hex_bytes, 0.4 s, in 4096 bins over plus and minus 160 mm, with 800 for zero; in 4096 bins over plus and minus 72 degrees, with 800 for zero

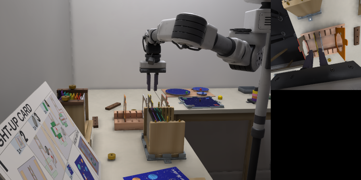R 78 278 1176, 0 100 0, -100 0 -9, 18. Base. Camera 454, 0 24 97, 100 -1 0

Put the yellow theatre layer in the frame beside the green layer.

7AD7F98D6800800800D56800800800
